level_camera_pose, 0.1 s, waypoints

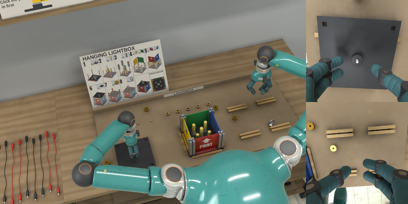R 384 1340 1129, 0 100 0, 98 0 20, 19, tips 0 -19 145, 12 18 146, -12 17 146. L -207 1465 920, 0 100 0, -23 0 97, 46, tips 0 32 146, 12 -31 146, -12 -31 147. Base. Camera 1549, -6 77 63, 100 8 0
R596835532500600500598500520019t500500500i500500500m500500500 L448866480500600500477500597046t500500500i500500500m500500500 B500500500

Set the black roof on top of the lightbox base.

Rm500499500 L448867480501600500477501597046t500498500i500502500m500502500
